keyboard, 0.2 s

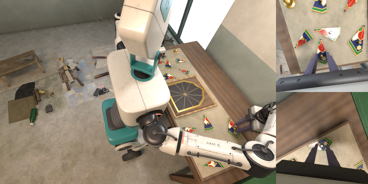R 612 732 211, 0 100 0, -32 0 -95, 36. L 173 756 761, 0 100 -1, 26 -1 -96, 36. Base. Camera 795, 2 85 52, 100 -3 0

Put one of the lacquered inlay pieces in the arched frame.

L> f1 x36
